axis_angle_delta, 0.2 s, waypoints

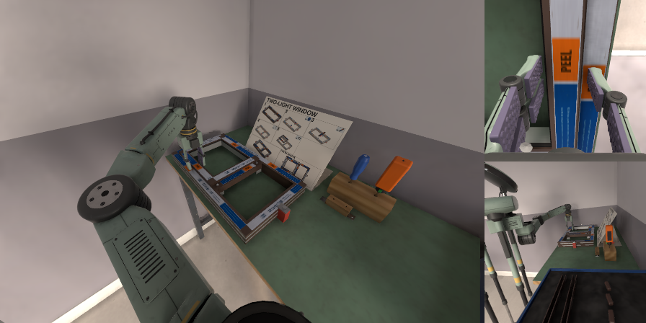R 695 409 69, 0 0 -100, -87 50 0, 47. Base. Camera 238 29 506, 75 27 -61, 33 -94 0

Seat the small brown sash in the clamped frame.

position: 0.0 0.0 0.9; rotation: 0.02 0.99 0.10 0.1
base: 0.0 0.0 0.0
